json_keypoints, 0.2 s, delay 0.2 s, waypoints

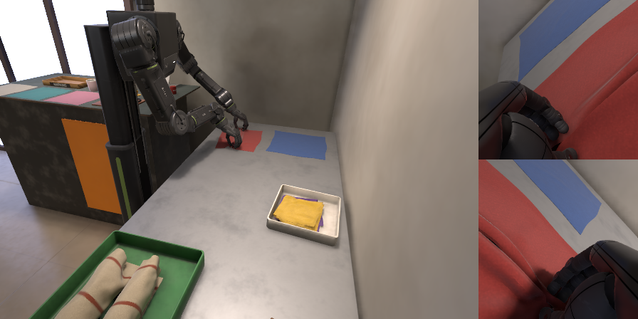R 378 102 812, 4 0 -100, 99 -12 4, 15, tips 13 26 103, 18 53 105, 3 54 105, -10 49 102, -23 51 92. L 403 316 812, 4 0 -100, -99 12 -4, 17, tips 13 -26 103, 18 -55 105, 4 -57 105, -11 -51 102, -23 -53 92. Base. Camera 438 -1103 1383, -2 88 -48, 100 4 3
{"right": {"points": [372.5, 102.3, 931.6, 360.4, 104.1, 811.0, 394.6, 99.9, 812.4], "thumb": [13.2, 26.2, 103.0], "index": [17.6, 53.1, 105.1], "middle": [3.1, 53.6, 104.9], "ring": [-10.3, 49.1, 102.4], "little": [-23.3, 50.6, 92.0]}, "left": {"points": [397.8, 316.6, 932.0, 384.0, 318.4, 811.3, 421.1, 314.0, 812.8], "thumb": [13.1, -26.1, 103.3], "index": [17.6, -55.2, 105.0], "middle": [3.6, -56.8, 105.3], "ring": [-10.7, -51.3, 102.3], "little": [-23.0, -52.8, 91.8]}, "base": [0.0, 0.0, 0.000]}

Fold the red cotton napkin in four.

{"right": {"points": [372.0, 102.1, 927.9, 366.8, 102.7, 807.6, 386.6, 100.3, 808.4], "thumb": [14.8, 44.0, 96.7], "index": [16.7, 40.5, 100.6], "middle": [4.0, 45.1, 102.5], "ring": [-10.3, 46.3, 102.4], "little": [-23.3, 48.6, 92.0]}, "left": {"points": [398.4, 317.0, 930.3, 392.5, 317.3, 810.1, 412.3, 315.0, 810.8], "thumb": [15.2, -45.7, 96.7], "index": [17.1, -42.4, 101.4], "middle": [3.6, -49.6, 103.1], "ring": [-10.7, -49.6, 102.3], "little": [-23.0, -51.1, 91.8]}, "base": [0.0, 0.8, 0.000]}
